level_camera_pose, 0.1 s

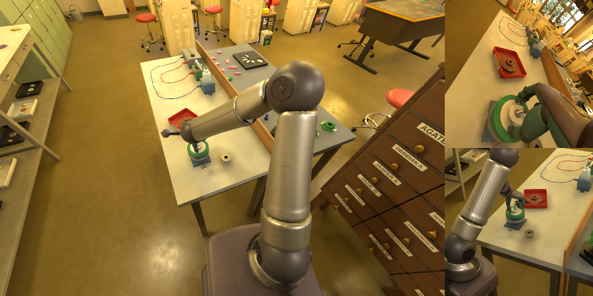R -114 636 516, 0 100 0, 0 0 100, 50, tips 15 14 124, 24 78 125, 7 80 125, -10 39 63, -21 39 56. Camera 733, 0 79 62, 100 0 0
R472659379500600500500500600050t500500500i500500500m500500500r500500500l500500500

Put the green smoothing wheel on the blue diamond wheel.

R472655379500600500500500600060t500495500i500505500m500506500r500501503l500500502
